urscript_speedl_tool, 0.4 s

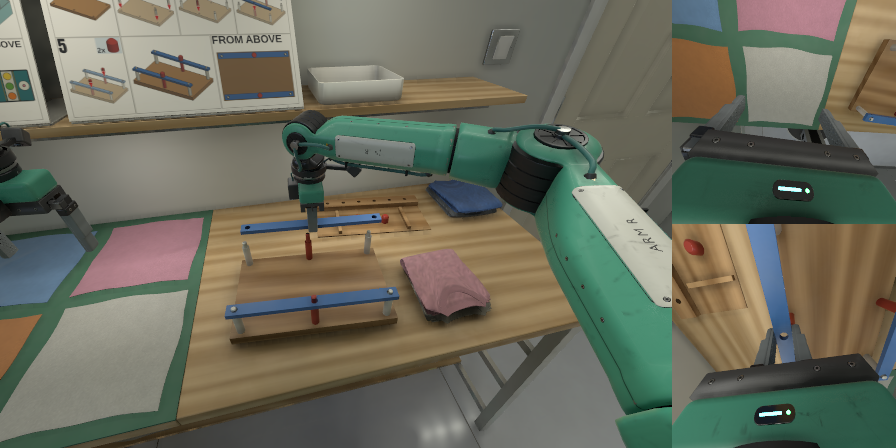R -53 400 520, 0 100 5, 13 5 -99, 23. L -454 306 336, 0 100 0, 99 0 12, 110. Base. Head -7 38. Camera 526, 0 61 79, 100 0 0

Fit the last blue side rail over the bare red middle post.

speedl(in_tool([-0.027, 0.022, 0.017, -0.07, 0.00, 0.00]), a=5) # right
rq_move(254) # right
speedl(in_tool([0.000, 0.000, 0.000, 0.00, 0.00, 0.00]), a=5) # left
rq_move(0) # left
set_base([0.000, 0.000, 0.000])
set_head([0.00, 0.00])
